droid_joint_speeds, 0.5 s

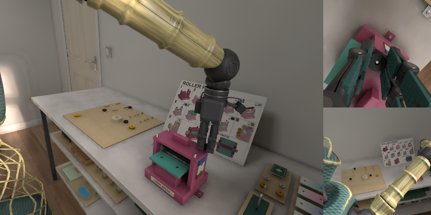R joints 122 32 22 65 -40 -65 45, 915 -474 170, 0 0 -100, -65 -76 0, 22. Torso joints 617. Base. Camera 634 -857 442, 30 89 -35, 95 -29 7

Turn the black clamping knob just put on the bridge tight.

[0.01, -0.02, -0.05, 0.00, 0.06, 0.02, 0.23, 0.88, 0.000, 0.000, 0.000, 0.000]
